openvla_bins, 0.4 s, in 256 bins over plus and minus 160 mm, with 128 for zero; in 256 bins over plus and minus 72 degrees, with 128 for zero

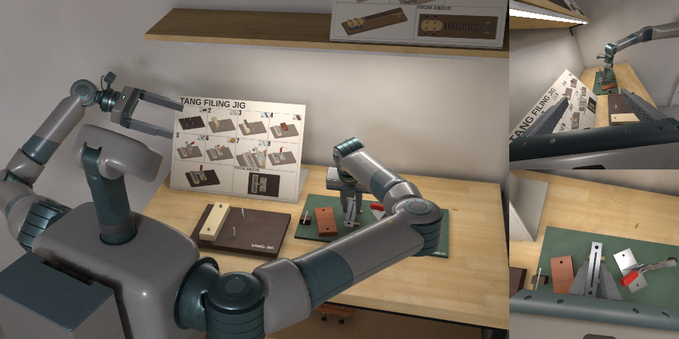R 281 112 1735, 15 59 80, 96 10 -25, 25. L -228 -140 1703, 96 28 9, -11 62 -78, 128. Base. Camera 1114, -6 -83 -55

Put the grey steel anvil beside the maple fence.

59 111 115 128 128 128 0 128 128 128 128 128 128 255 128 128 128
